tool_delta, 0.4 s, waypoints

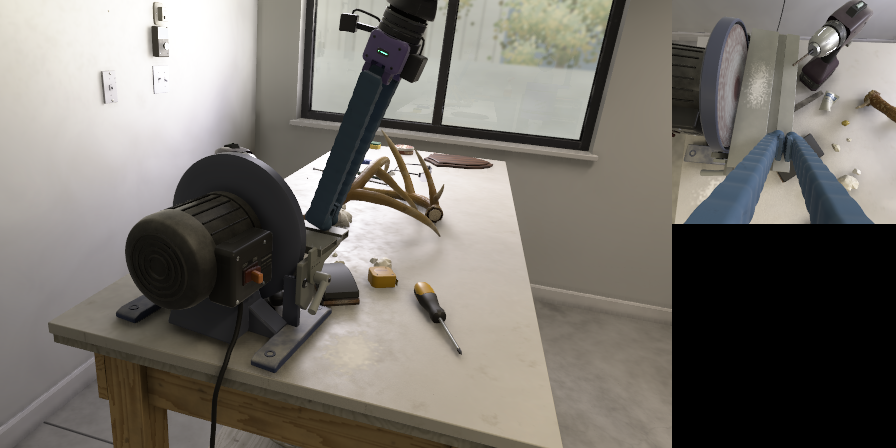R 0 269 807, -28 94 20, 42 -6 90, 0. Camera 440, 3 34 94, 100 -7 0

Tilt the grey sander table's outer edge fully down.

R489501529500501500500
